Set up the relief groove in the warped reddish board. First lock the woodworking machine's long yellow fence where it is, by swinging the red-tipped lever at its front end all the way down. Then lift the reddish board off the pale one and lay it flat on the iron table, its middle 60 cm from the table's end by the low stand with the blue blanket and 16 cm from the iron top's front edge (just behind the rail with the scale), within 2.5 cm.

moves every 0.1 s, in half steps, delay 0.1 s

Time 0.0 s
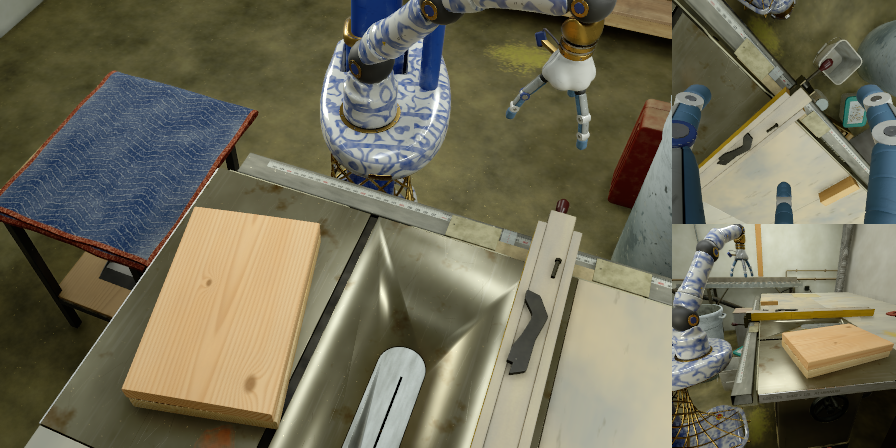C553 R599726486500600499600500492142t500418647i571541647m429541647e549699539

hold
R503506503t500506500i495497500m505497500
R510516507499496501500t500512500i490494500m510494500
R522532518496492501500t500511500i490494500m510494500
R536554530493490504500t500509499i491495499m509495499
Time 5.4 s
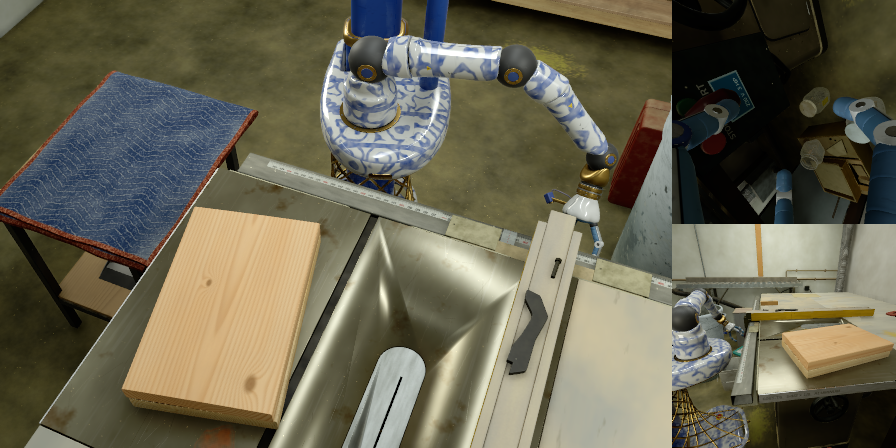C553 R639853496473575439589543513101t500444647i552530647m449530647e597756557

R509466524507500490500t500490500
R517440544508506488500t500490500
R511416547505514485500t500500499
R497402538502520482500t500504500
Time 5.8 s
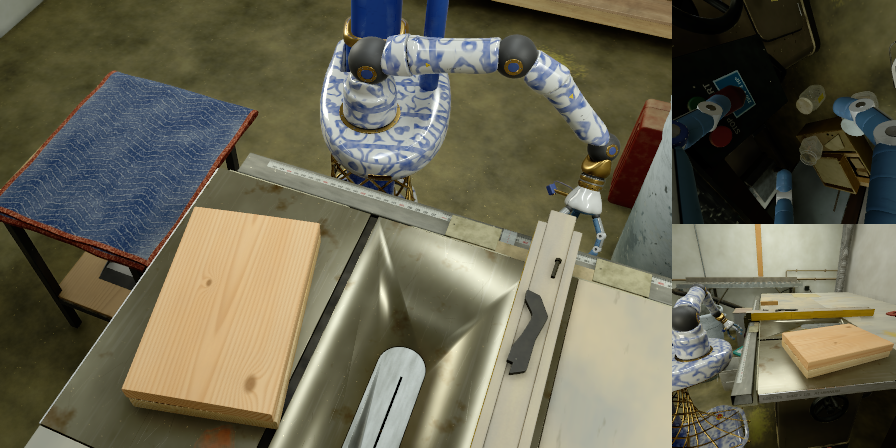C553 R641846500476578442592537512107t500435647i552530647m449530647e596748558

R484394523501526480500t500505500
R476390509499530479500
R473390503498532480500
R470392500498534480500
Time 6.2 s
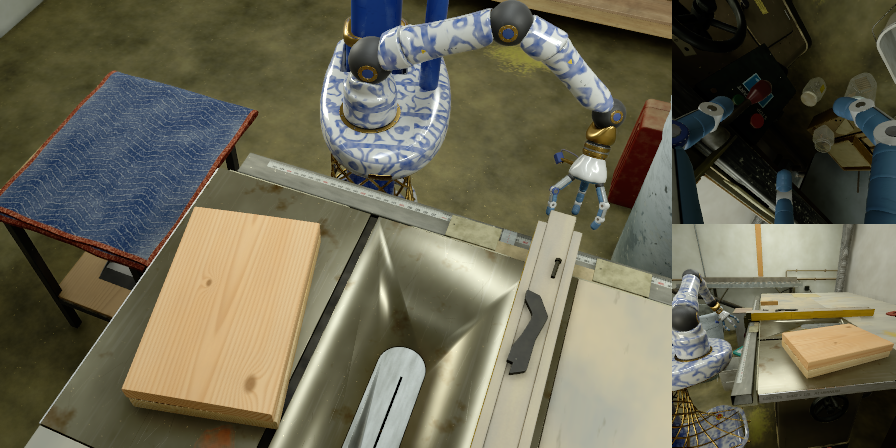C553 R639825506479582447597523496104t500439647i552530647m449530647e589727562

R469390502498534480500
R469392502498532480500e450434517
R466398499496532481500
R463406493496532481500t500496500i504502500m496502500
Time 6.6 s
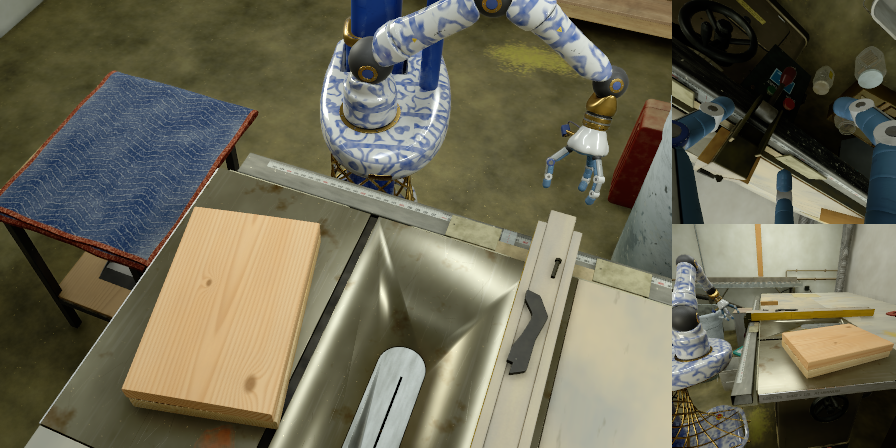C553 R632802507480584450596507473104t500440647i552530647m449530647e578711564

R455416484496534481500t500491500i508505500m491505500
R450424478494534481500t500487500i513507499m487507499
R444438473492532483500t500486500i515508499m485508499
R440448465492532483500t500488500i512507499m488507499
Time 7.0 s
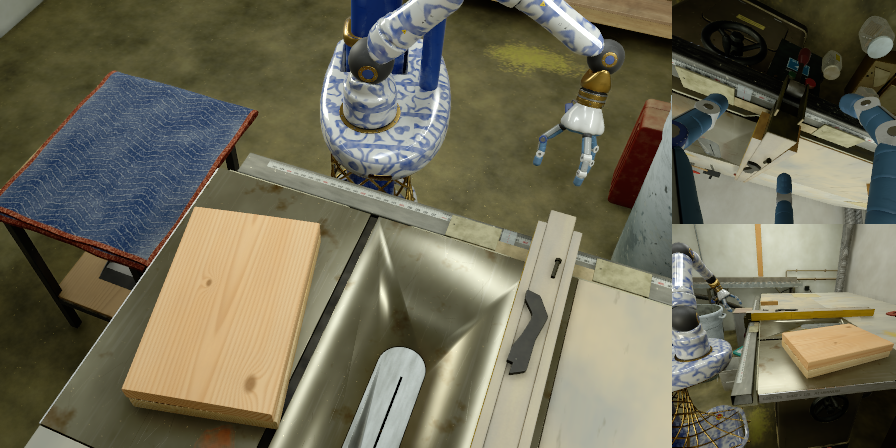C553 R623783504481586452586492450121t500431647i559534647m441534647e567700566

R432462457491532484500i507504500m493504500
R427472451491532484500t500496500
R424480445491532484500t500498500
R420486441489534485500
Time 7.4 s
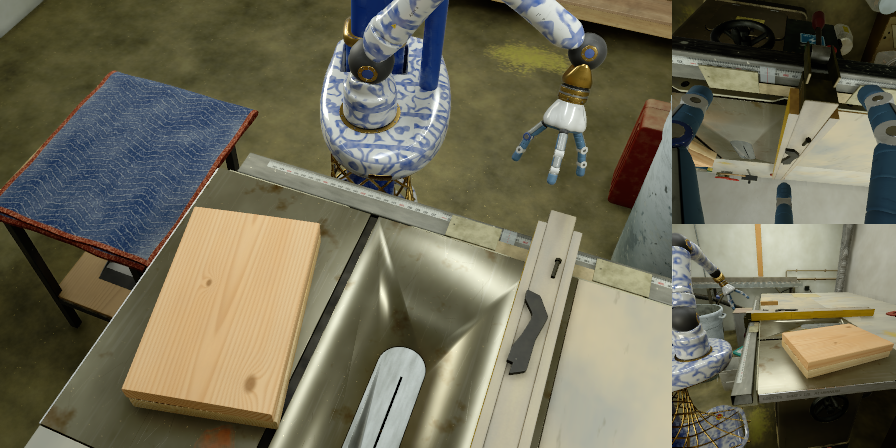C553 R608775496481585452570478433142t500419647i571541646m429541646e556693566

R419488439489534485500
R419488439489532485500
R419490439489532485500
R417490438489532485500
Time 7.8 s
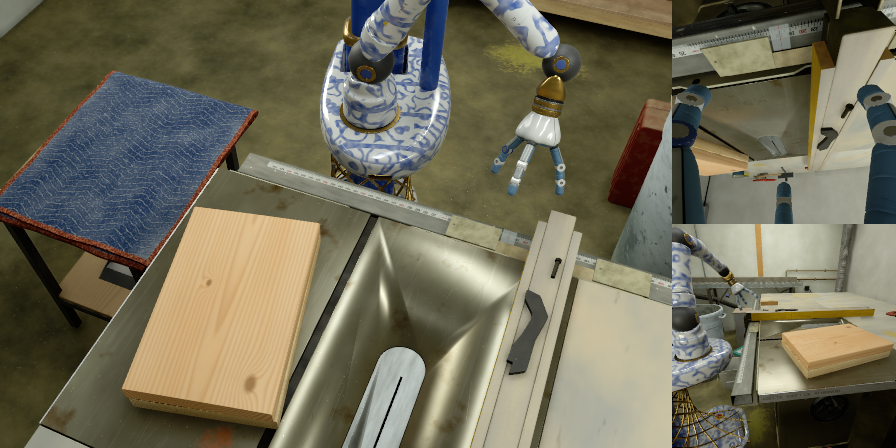C553 R591772483478584450549465420142t500418647i571541647m429541647e549690564

R419490439489532485500
R416490439488532484500
R417490438488532484500
R414490438488532484500
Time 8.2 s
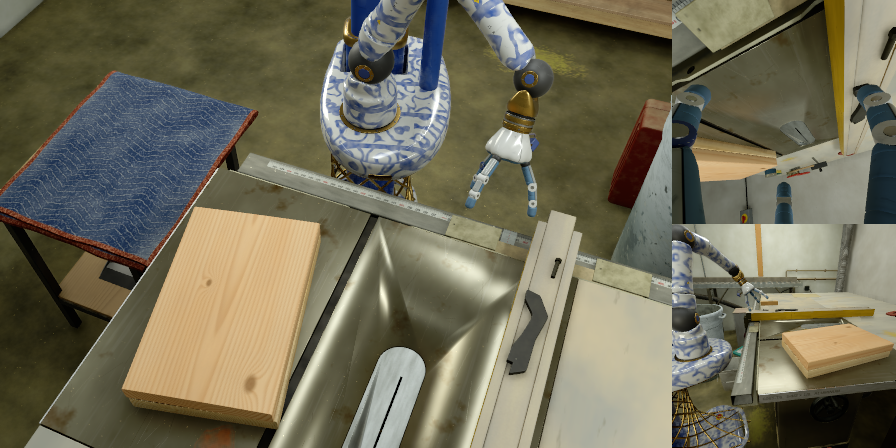C553 R573770469476583449524454414142t500418647i571541647m429541647e544688562

R413490436486532485500
R412492435486532485500
R412494435485530484500e501504480
R410496436484528485500
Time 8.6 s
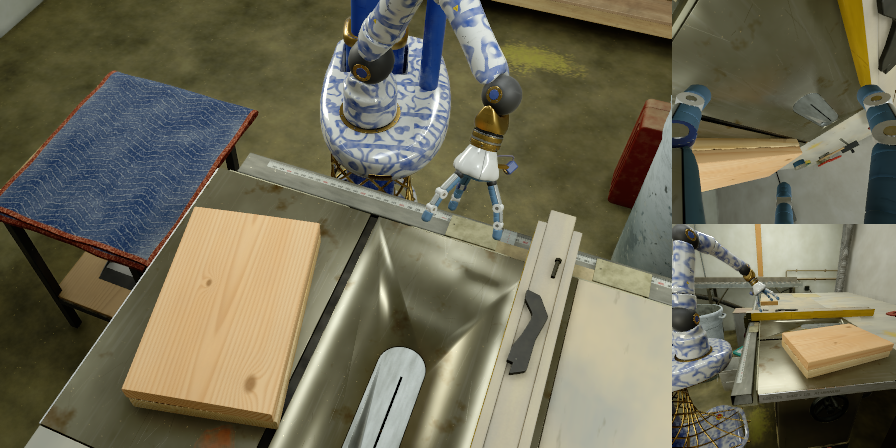C553 R554768456473581448497445416142t500418647i571541647m429541647e541689558

R412496438484526485500
R412496435484524485500
R409498435482524487500
R410500436482522487500
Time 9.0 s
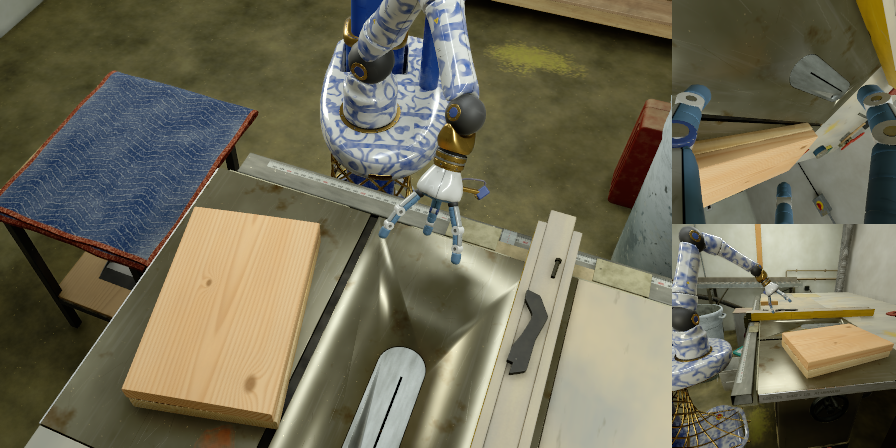C553 R535767442471578445474438426142t500418647i571541647m429541647e541690551

R412500438481522485500
R410502436479520487500
R410504436478520488500
R412504435479518489500
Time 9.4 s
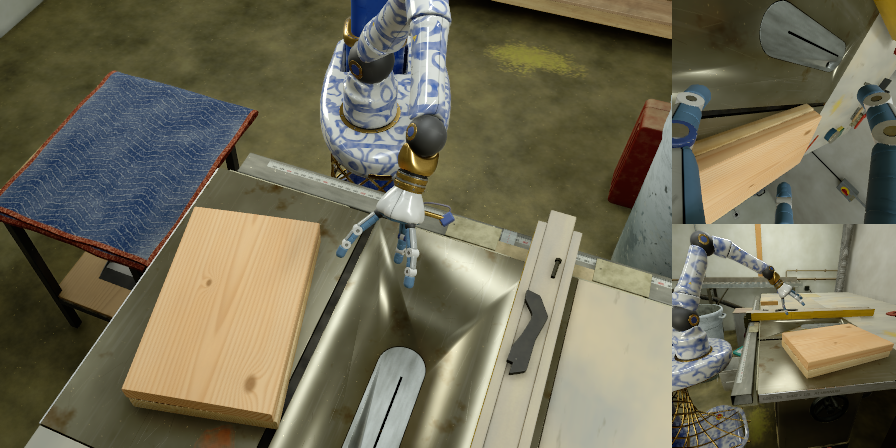C553 R515767428469573439456433441142t500418647i571541647m429541647e539693542

R410506436481518488500
R410506436478518488500
R412506438478518488500
R413506436478516488500
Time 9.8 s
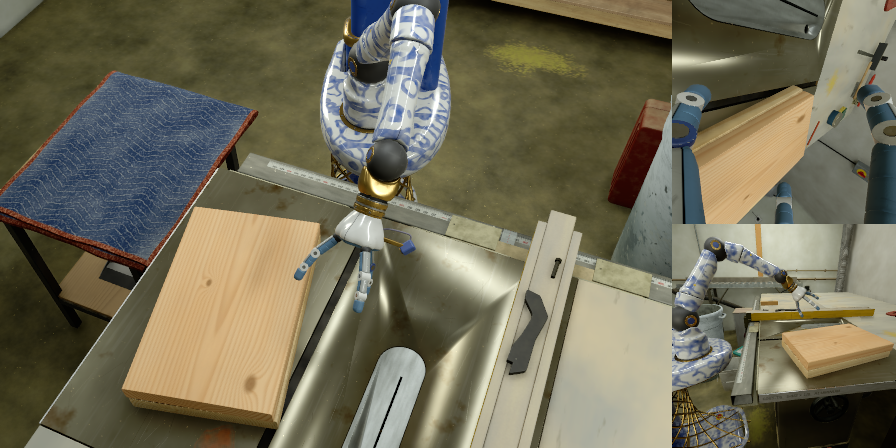C553 R495768414466567433443429459142t500418647i571541647m429541647e534699530

R410506436478516488500
R410506436479518489500
R412506435479518489500
R412508435478516488500
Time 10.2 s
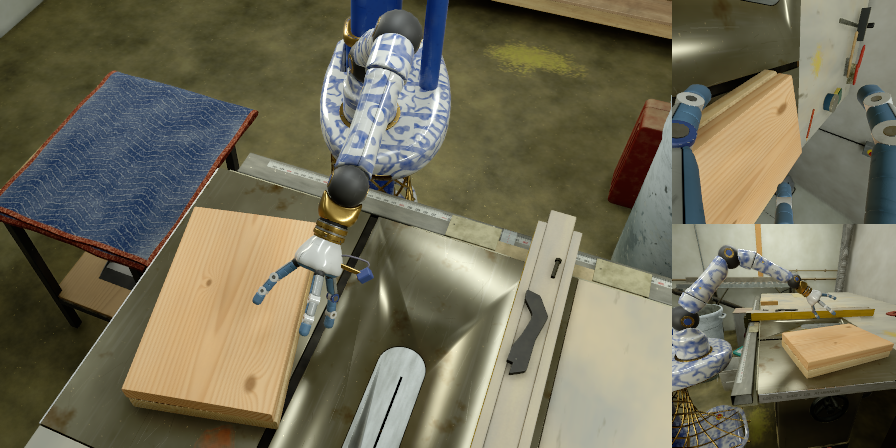C553 R476769400462559429432430478142t500418647i571541647m429541647e525707518

R410506436476516489500
R414506438476518489500
R422510436478516491500
R429514435478514491500
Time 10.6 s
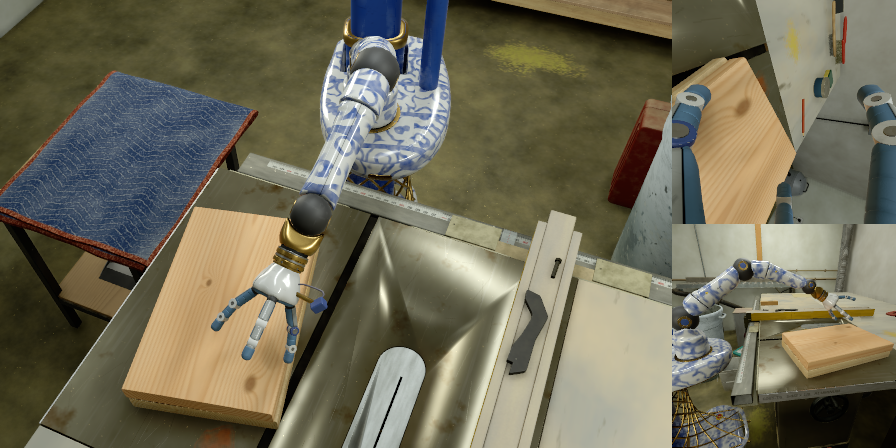C553 R456770387457551425425434498142t500418647i571541647m429541647e514721506

R447522437476510495500
R469530444475506499500
R486534450474504502500
R493536454477502502500
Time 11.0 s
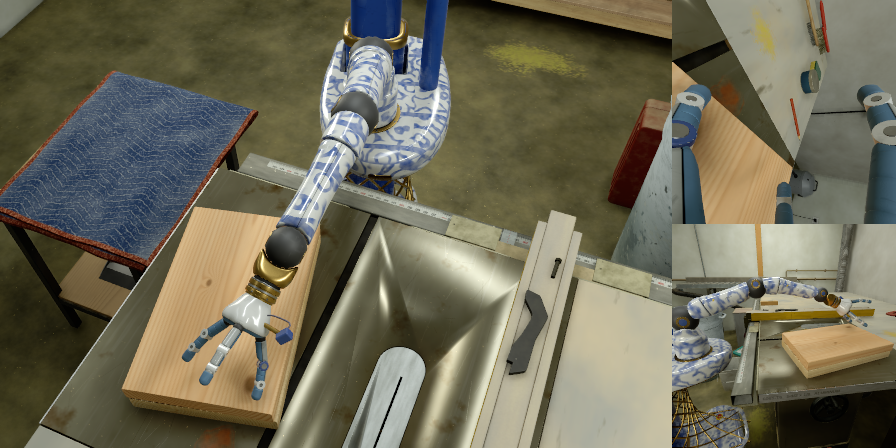C553 R444773374453541422423439515142t500418647i571541647m429541647e505741498

R501532469
R505526485
R503520494
R500520497
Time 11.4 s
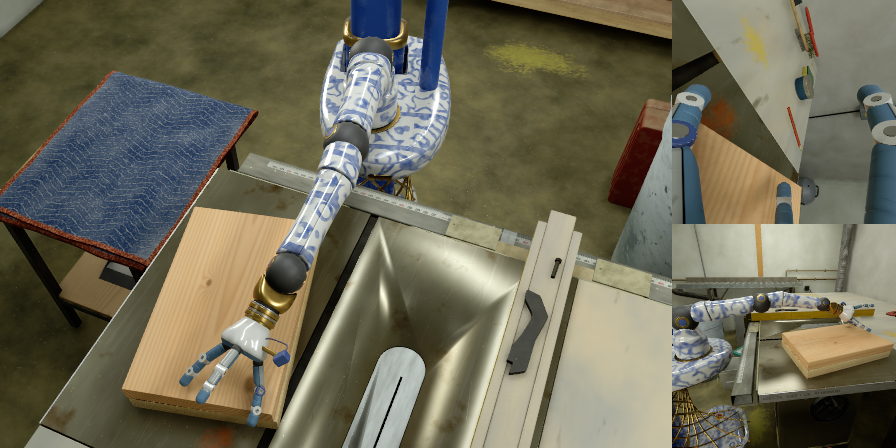C553 R443780367452532419423440522142t500418647i571541647m429541647e501756495

hold
Rt500496498
R499516499
Rt500493497
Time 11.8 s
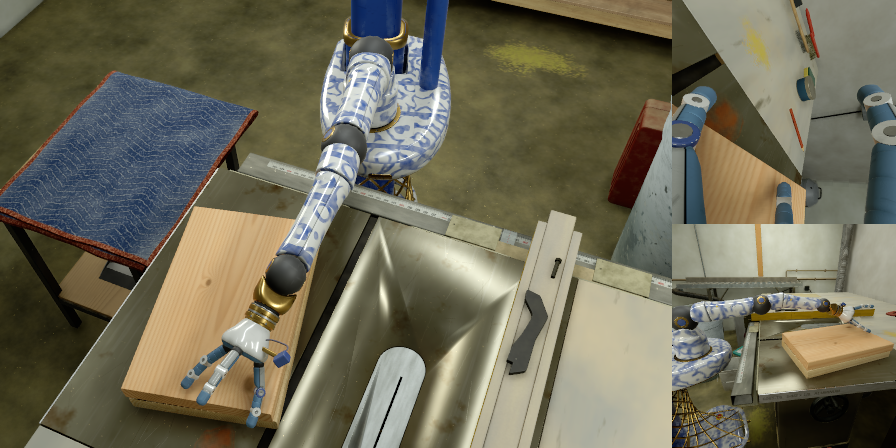C553 R443780367453532418422441522142t500423648i571541647m429541647e500758495

Rt500492497
Rt500491496
Rt500490496
Rt500490496
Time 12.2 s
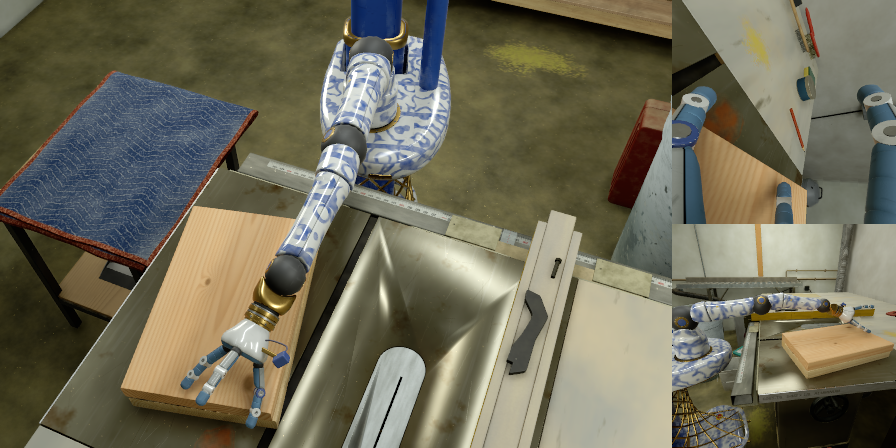C553 R443781367452532418422442522142t500422648i571541647m429541647e500758495

Rt500490496
R501512499t500490496
R501512499t500491496
Rt500491496
hold
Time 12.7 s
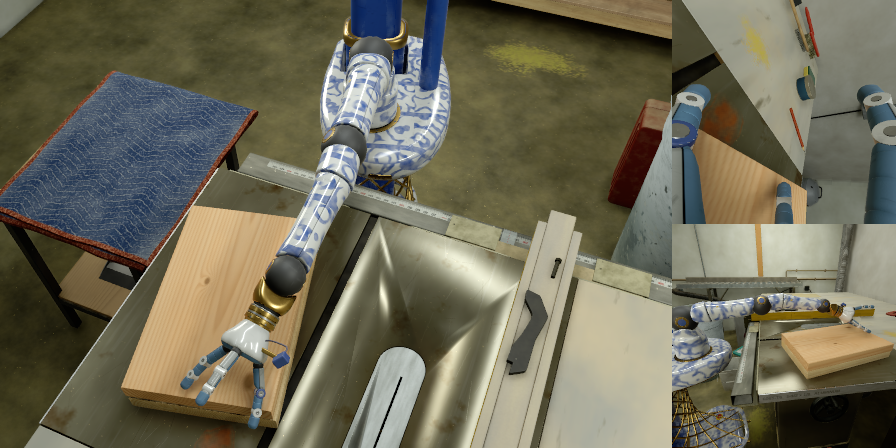C553 R443781367452532418422441523142t500417647i571541647m429541647e500758495

hold
Rt500494497
Rt500495497
Rt500496497
hold
Rt500496498
Rt500496498
Rt500497499
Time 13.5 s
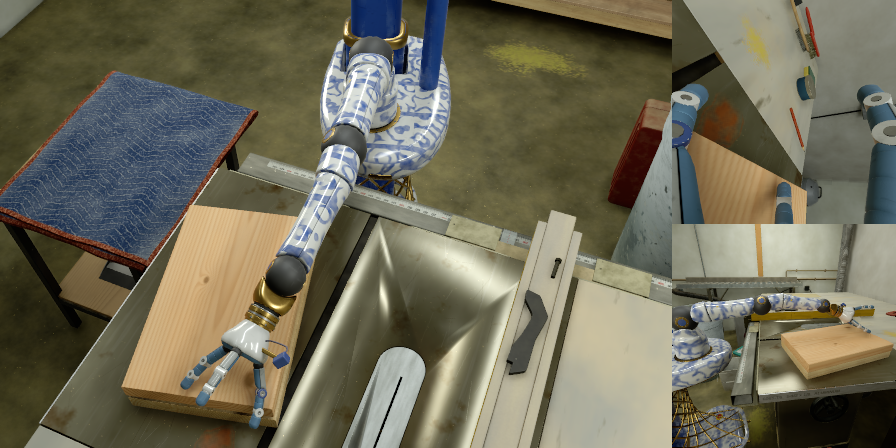C553 R443781367452532418422441522142t500416645i571541647m429541647e500758495

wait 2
Rt500498500
Rt500499500
hold
Rt500500499
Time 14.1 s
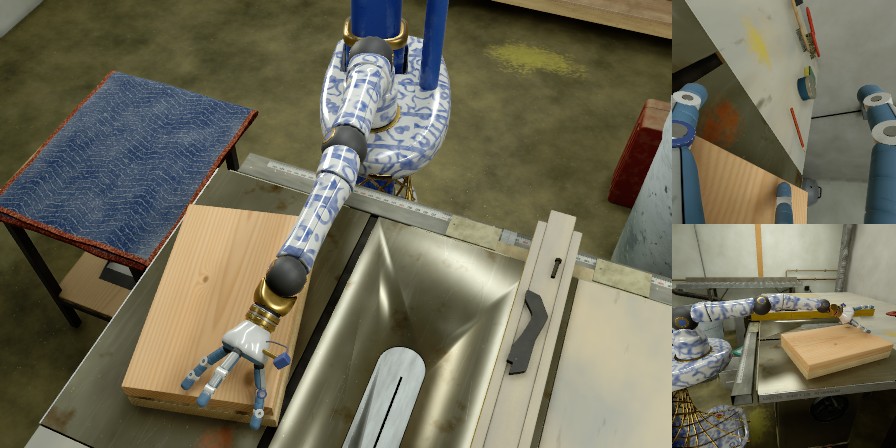C553 R443781367452532418422441522142t500415646i571541647m429541647e500758495

Rt500500499
Rt500500499
Rt500499500
hold
R501506501506498503500
R501508504510498505500
R504510513518496505500
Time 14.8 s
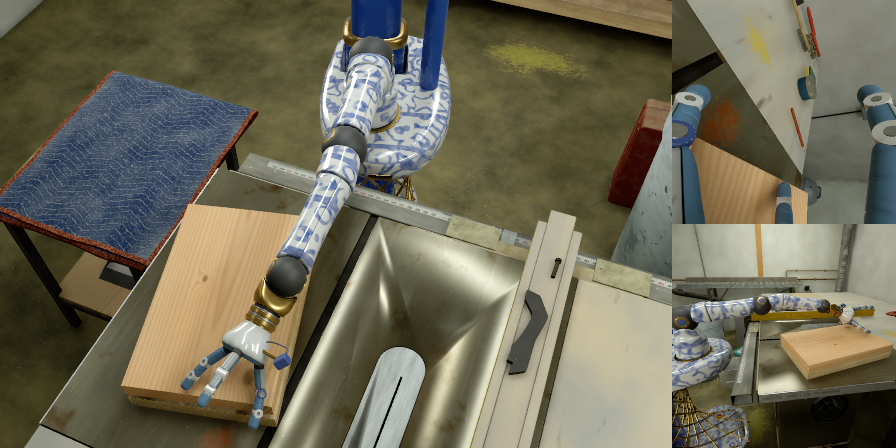C553 R443782367452533419423440521142t500418647i571541647m429541647e500758495

R504510521528494504500
R505512531534492501500
R504512540535490500500t500495498
R508510550535490500500
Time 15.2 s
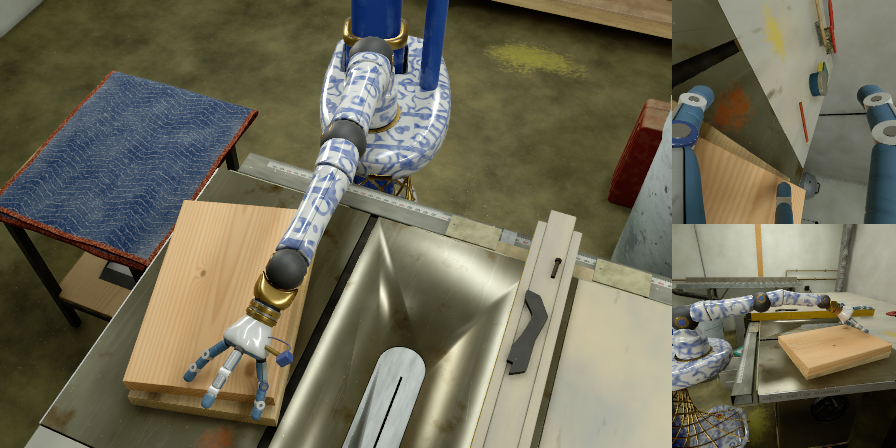C553 R444782371454545424422438510142t500420648i571541647m429541647e499753495

R508508558535492500500t500495498
R511506564531492498500t500495498
R512504568524494499500
R515500571514496500500
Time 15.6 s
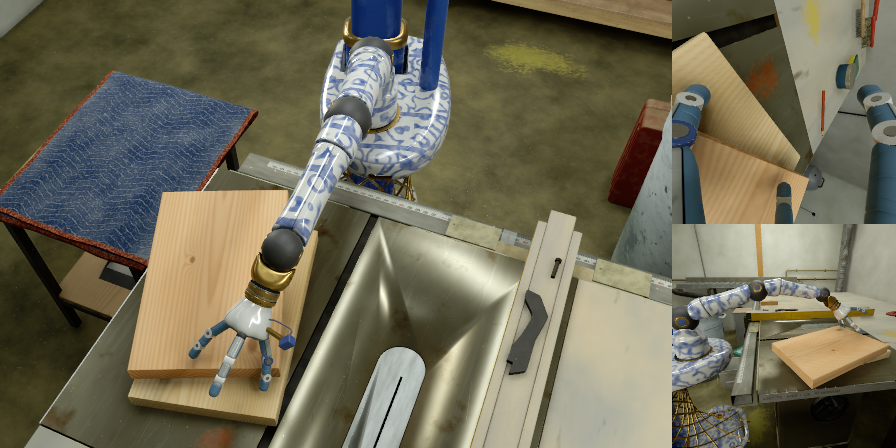C553 R446784382458563434421439493142t500417646i571541647m429541647e502739499

R515498571t500499499
R513498573
R512498571
R506480541t500501500
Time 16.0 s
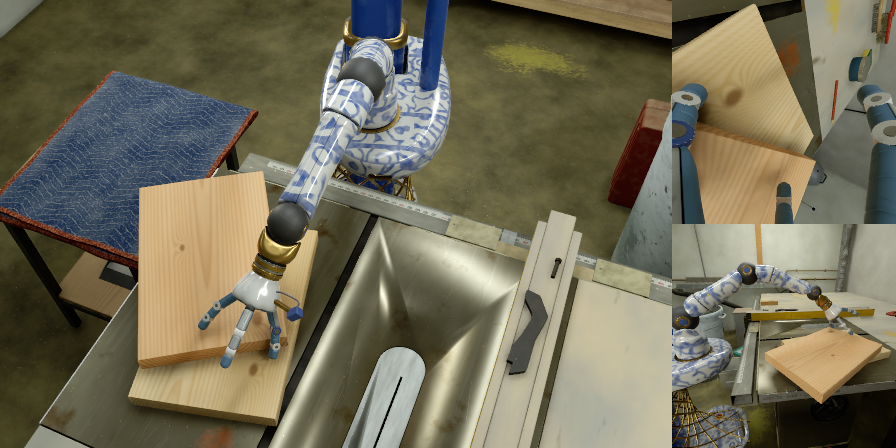C553 R448784397458566437421439489142t500416645i571541647m429541647e509721507

R500454506t500504501i498499500m502499500
R498424489t500510501i493496500m507496500
R499402490t500514501i490494500m510494500
R500396497t500512501i491494500m510494500
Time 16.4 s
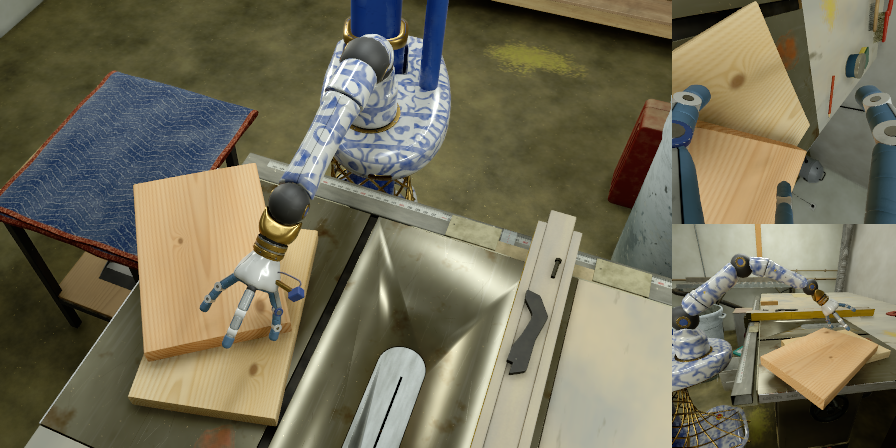C553 R449775402459566438421440488142t500420646i568539647m432539647e510714511

R499408499t500509500i491495499m509495499
R497432500t500506500i491495500m509495500
R499456501t500504500i496498500m504498500
R500478500t500505500i496498500m504498500
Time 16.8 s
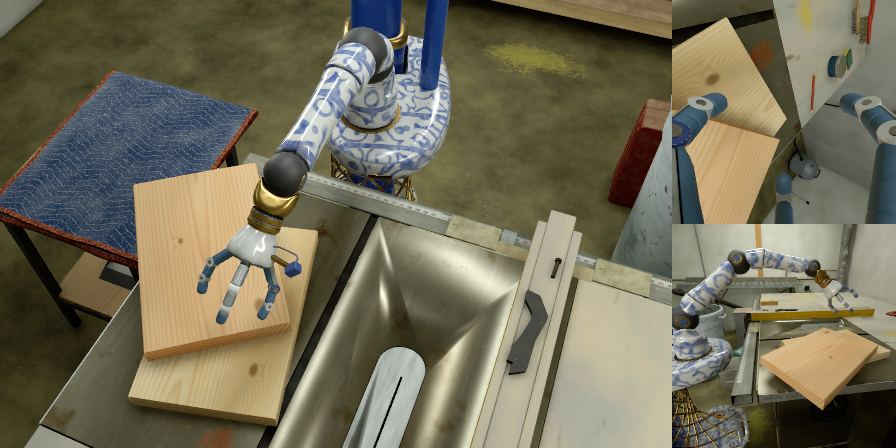C553 R449756401459567438421440488114t500434647i556532647m444532647e509711514

Rt500497500i496498500m504497500
Rt500508501i482490500m518490500
Rt500501500i499499500m501500500
Rt500506500i496498500m504498500
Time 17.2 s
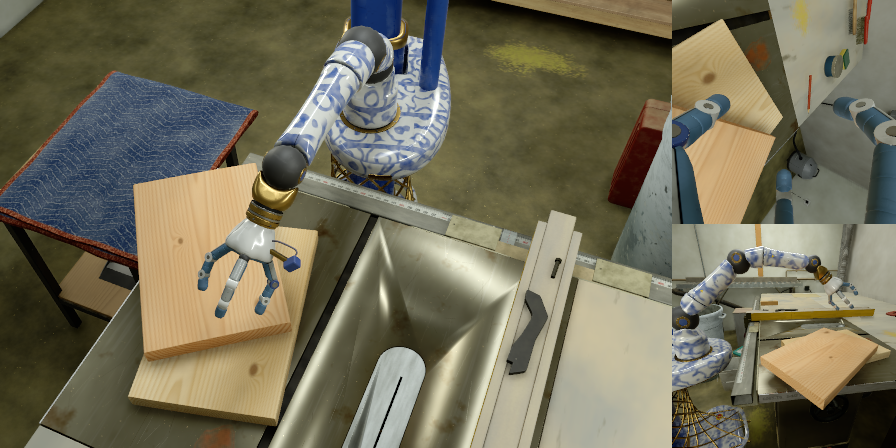C553 R449753401459567438421440488101t500436647i549528647m451528647e508711514

R496498501t500500499i508504499m492504499
R480494502496500504500
R458488501491502511500m495503500
R436480502488504517500e481498504
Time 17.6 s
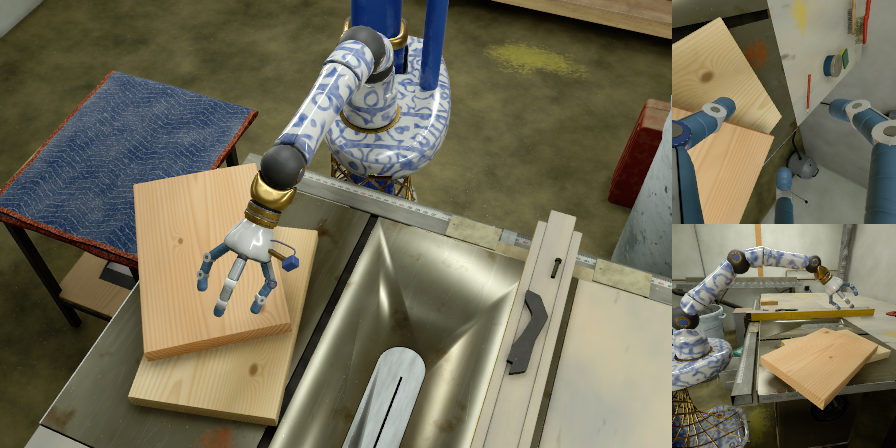C553 R447753402458565437422439488100t500441647i550528647m451528647e508711514

R421472503484506521500i501501500e474496508
R406462508478504526500e471494510
R399454512475500532500e471494513
R396448518473498536500e468494513
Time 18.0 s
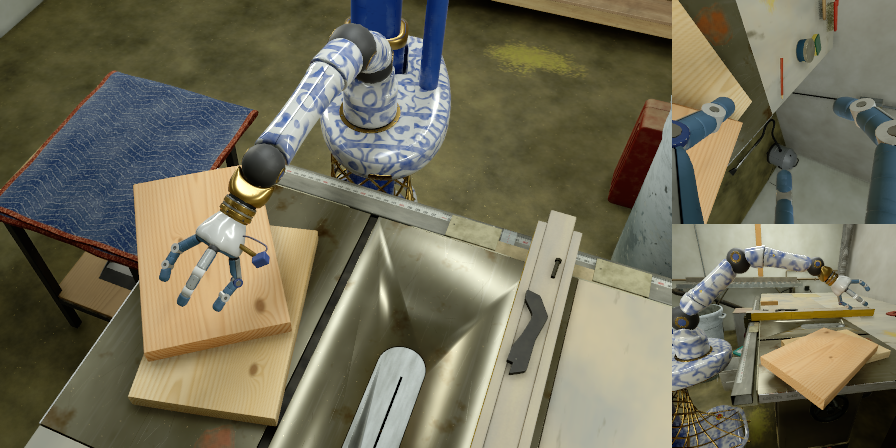C553 R431746402447551432432427499103t500440647i552530646m448530647e503710516

R403446522472494537500
R416444527470486539500
R430448533472478540500e460494521
R443456545475472537500e458496523
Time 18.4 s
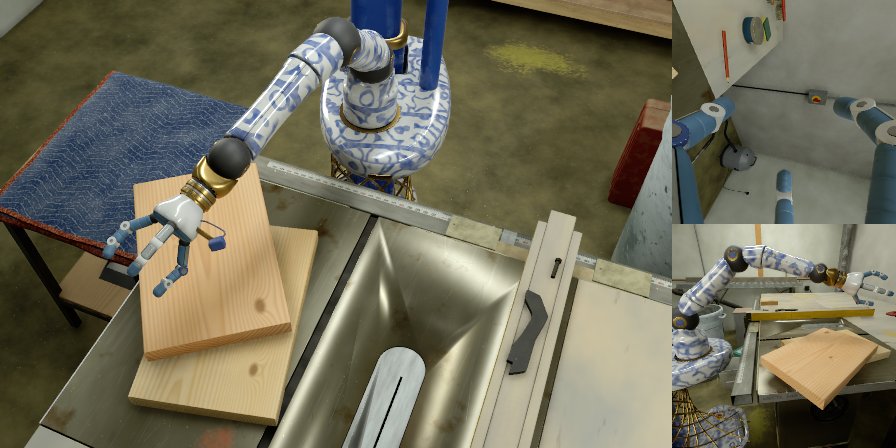C553 R410734406441521422453412512104t500440647i552530646m448530647e495709519

R458478555479466530500e452496528
R463500575482460525500e441498533
R461534602490456515500
R456570640499456501500
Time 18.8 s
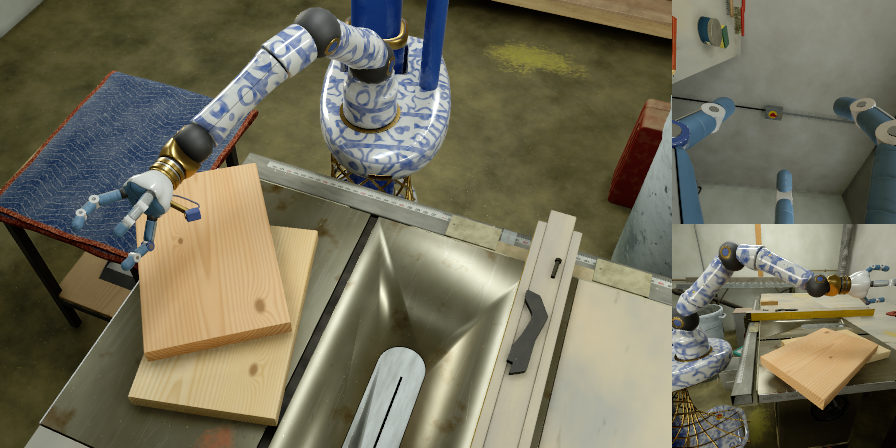C553 R401728418460495409471406518104t500440647i552530646m448530647e485708525

R453600675506458486500
R462612697511462471500e410516573
R479610703513466461500e415516582
R502596701511468457500e426518582
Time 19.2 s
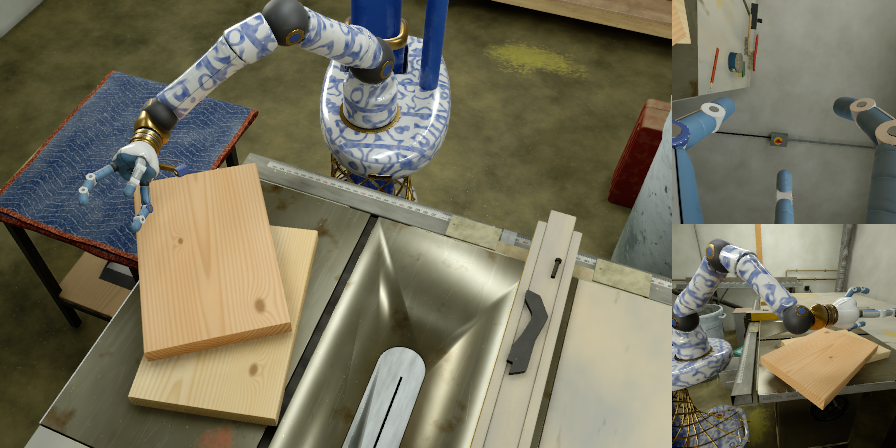C553 R393747452488500401460408505104t500440647i552530646m448530647e468709538

R522580690509470454500e439518579
R535562678504472452500e451518576
R541544658503476453500e461516572
R542530630501480460500e471514563
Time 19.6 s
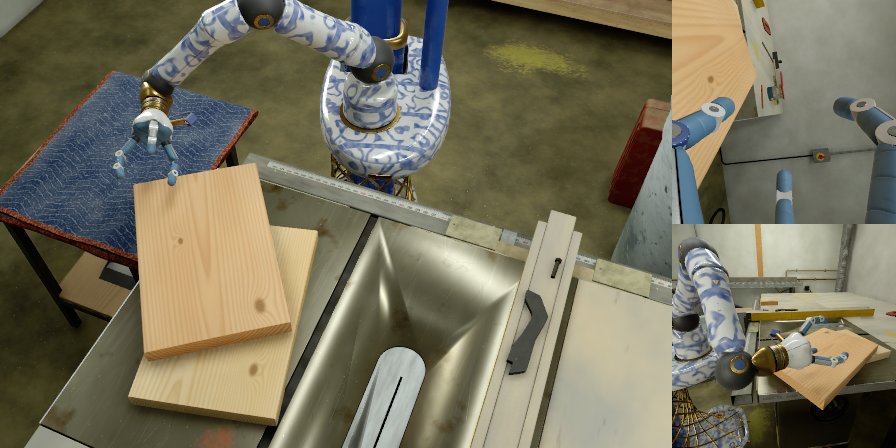C553 R398765493509505401433427490104t500440647i552530646m448530647e456712555

R539518606498484466500e477512552
R533510582498486472500e483510538
R522506553499490482500e489508527
R510504526500494492500
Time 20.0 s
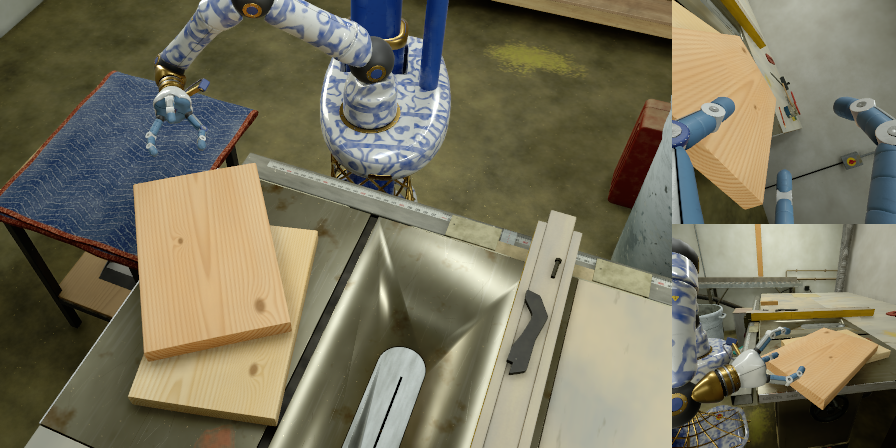C553 R407769517522501402417447481104t500440647i552530646m448530647e451713566

hold
hold
hold
hold
